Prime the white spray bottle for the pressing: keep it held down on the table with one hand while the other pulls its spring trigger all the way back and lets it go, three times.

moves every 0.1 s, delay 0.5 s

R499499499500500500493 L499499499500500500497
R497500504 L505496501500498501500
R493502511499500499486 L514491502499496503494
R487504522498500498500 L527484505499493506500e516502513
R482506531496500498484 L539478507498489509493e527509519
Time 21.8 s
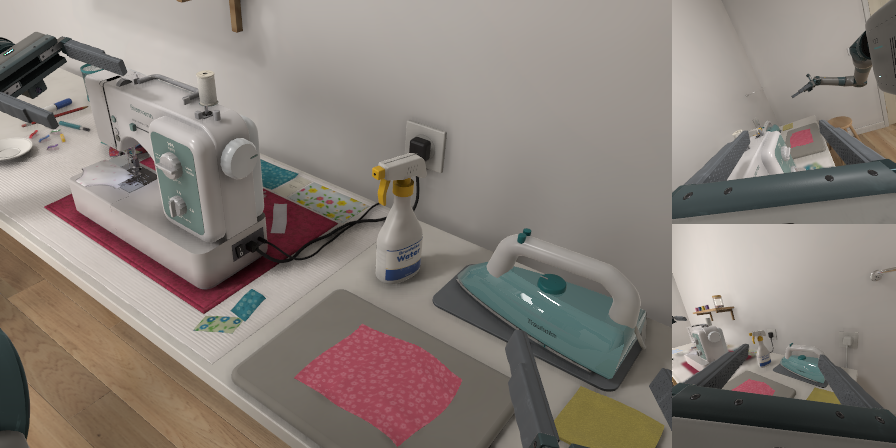C534 R557603351506507600596527493128e491628234 L410587467586507449449525418128e278594462

R477507538495501497500 L548475508497487511500e538512525
R474507541495501497500 L554474507497485512500e549511530
R472507542495501497483 L558474506497484513492e559508534
R472508544495501497500 L562475504497483513500e572506536
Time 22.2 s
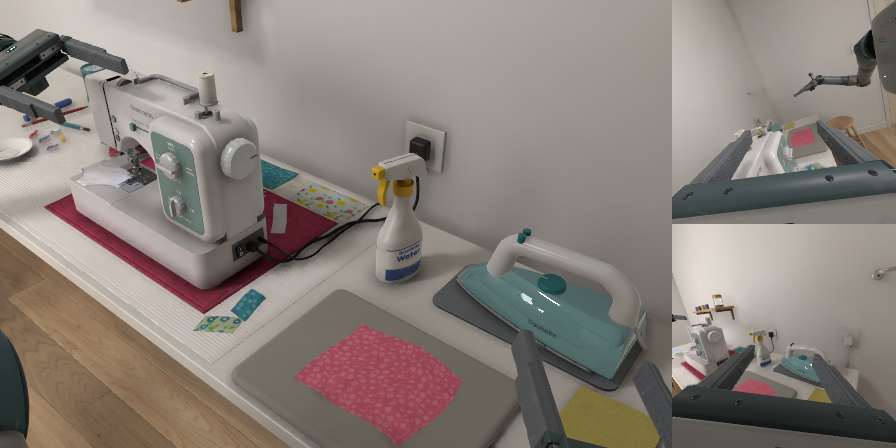C534 R555604355506508600596526492107e492628234 L414585468587509452451523416119e280594464

R472508543495501497484 L562477503497483513493e579501535
R472507541495500497500e540453509 L560482502497483512500e576493531
R472505537496499497483e533476518 L555485501497484511493
R474504535496500497500e526501527 L551489499498485511500
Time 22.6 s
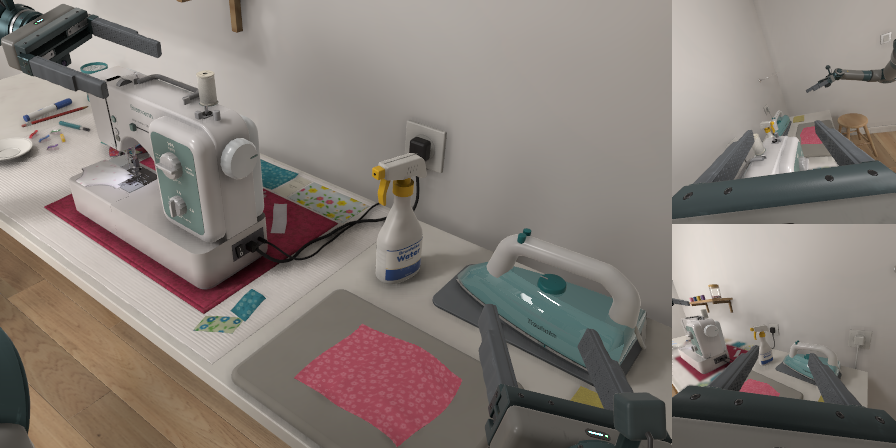C534 R547606369507514599597522490074e498620233 L432577470591521465462514408104e296598473

R476504534496500497500 L549491497498486510500
R477505535496501497484 L551494496498486511493
R475506538495501497500 L555498495497485511500
R473506542495501497484 L559501493497484513493
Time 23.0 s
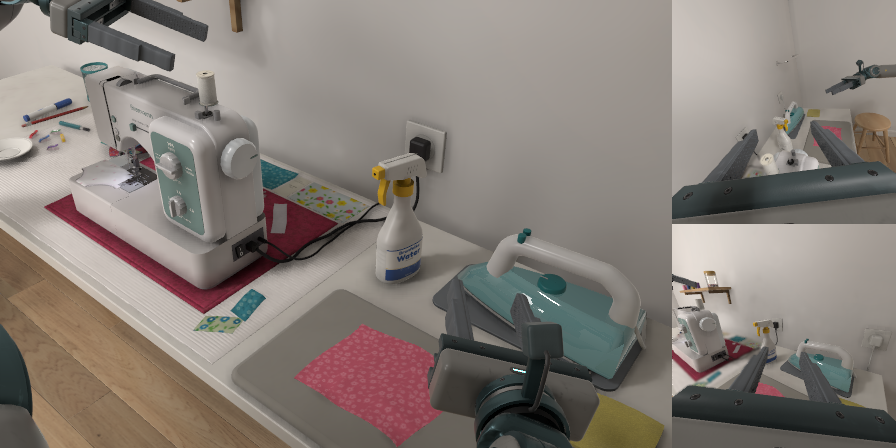C534 R538610383508519598598518488041e511606235 L453571471592534481478505403090e321597484

R472506545495500497500 L562506491497484513500
R471506547495500497493e510542572 L564510490497483514496
R471507548494500497500 L563516489497483514500
R471508548494501496500 L561521487497482514500
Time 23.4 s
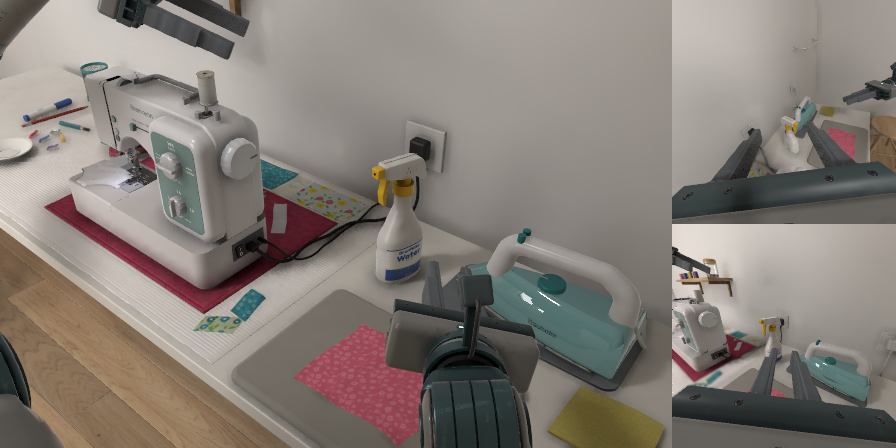C534 R530612395510524597598514487025e515618248 L471569470589545495494500400083e344589490

R472509548494500496500 L558529487497482514500
R473510548494500497500 L554535486497482514500
R476510548494500497500 L546542487497483514500
R480511547495501497500 L538546489497484513500
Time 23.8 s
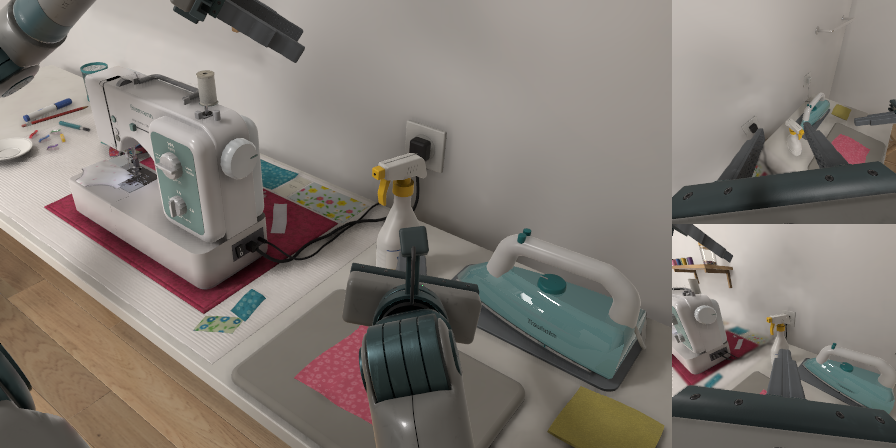C534 R520615411511529595598510485000e518634272 L493572467580559508513497401072e373580488

R485511542496501497500e493509554 L527548492498486512500
R490511537496500497500e494505543 L518546494498487510500
R494509528497500498500e497501531 L510538496498490508500
R497507520497500499500e497501522 L505528497499493505500
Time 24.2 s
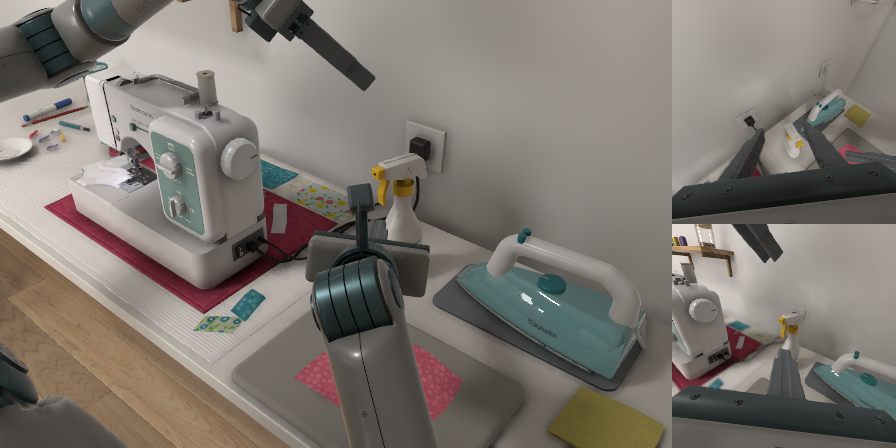C534 R512618428513536593599505484000e517643298 L512583463566572521533497406072e399575479

R498504511 L501516499499496503500
R499501505
hold
hold
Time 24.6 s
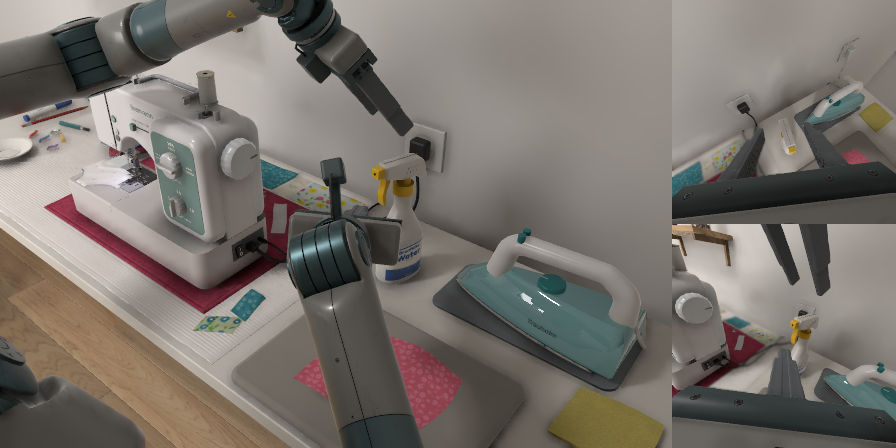C534 R508622441515540591599501484000e515646314 L521599461553580528548499412072e412577470

hold
hold
hold
R498498500 L497498500
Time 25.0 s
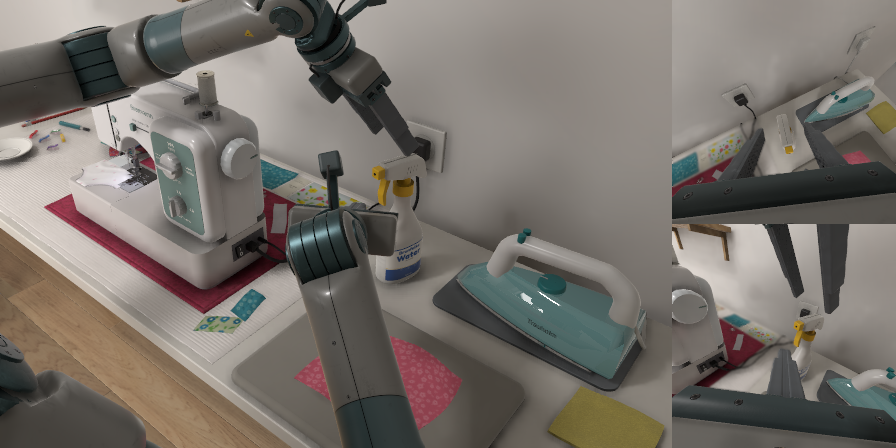C534 R508624444515541590599500483000e514646317 L521603461549582529551500414072e413578469

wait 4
Le498494502
Le495483505
Le494470506
Le493464506
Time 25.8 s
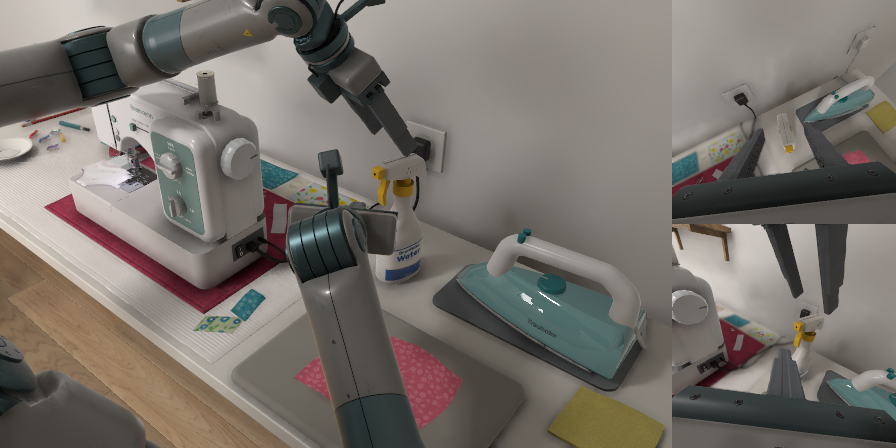C534 R508623444515541590599500483000e514646318 L521603461549582529551500414072e413578469

R498499499 Le491461506
Le492457504
Le493464502
hold
hold
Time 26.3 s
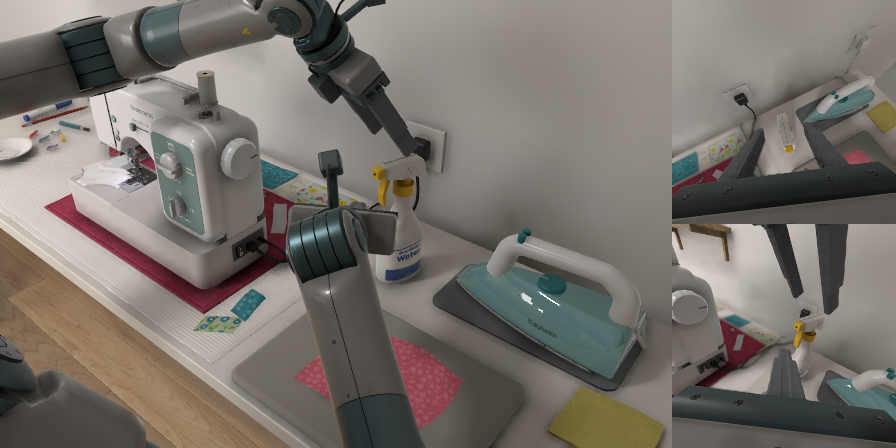C534 R508623444515541590599500483000e514646318 L521603461549582529551500414072e411571471

hold
hold
hold
hold
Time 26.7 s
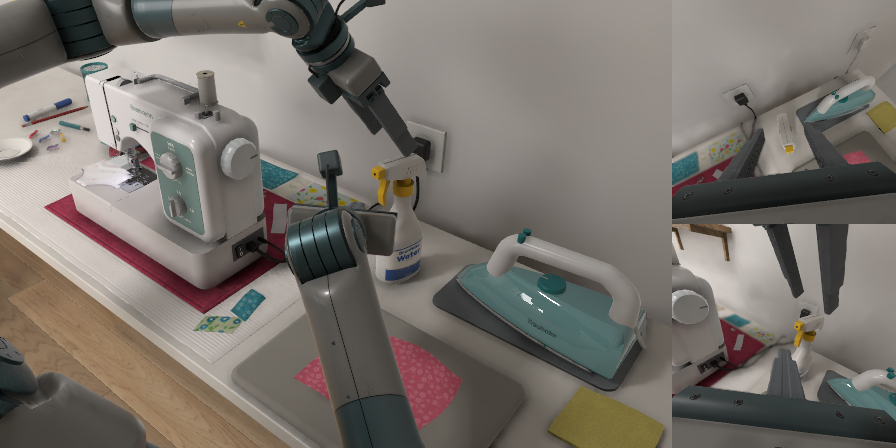C534 R508623444515541590599500483000e514646318 L521603461550582529551500414072e409558472

L502505502500499500500
L506511504500498500500
L511521507500496500500
L514527509500494500500
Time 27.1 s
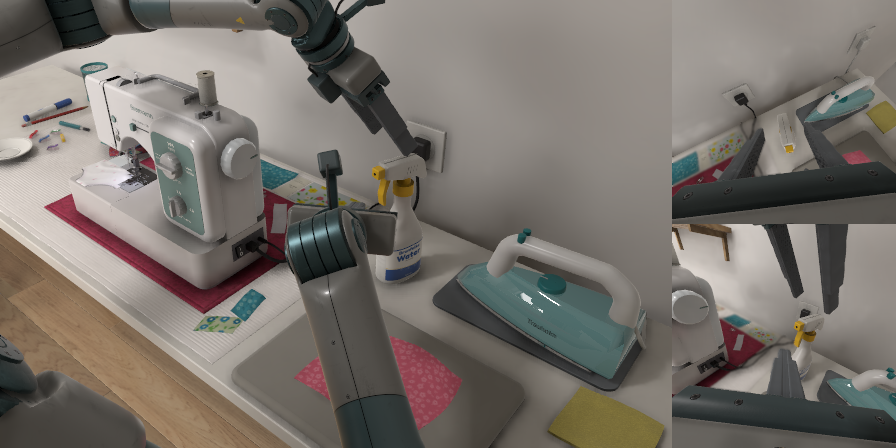C534 R508623444515541590599500483000e514646318 L521603461549582529551500414072e409557472

L515529510501494500500
L514526510501494499500
L511520508
L507514506500497499500
L503508503
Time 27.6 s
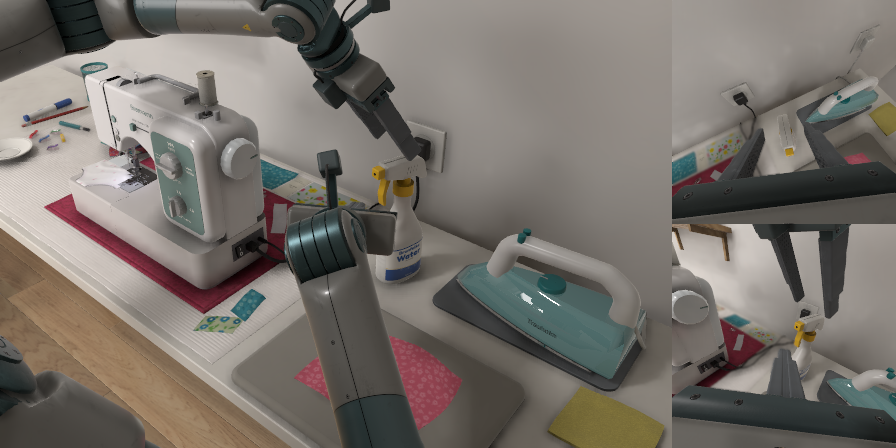C534 R508623444515541590599500483000e514646318 L523607462548582530553500415072e412561470

L500503501500499500500
hold
L499498500500500500460
L499498500500500500460
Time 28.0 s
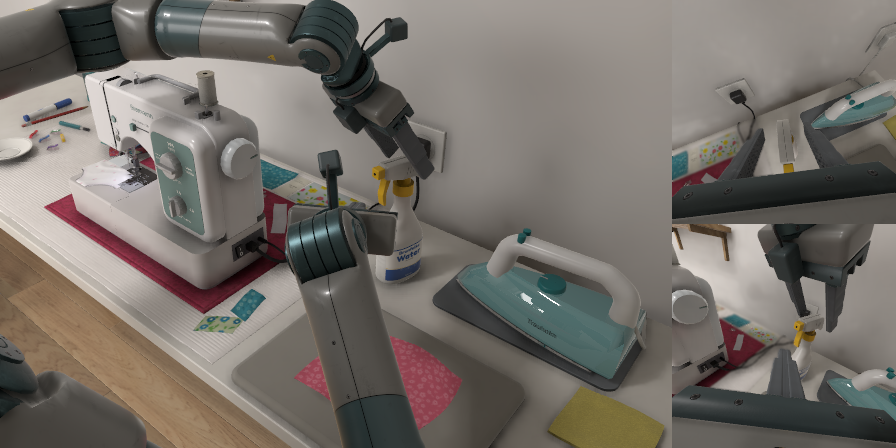C534 R508623444515541590599500483000e514646318 L529616466547582534558500419072e416565467

L499498500500500500460
L498498500500500500468
hold
hold
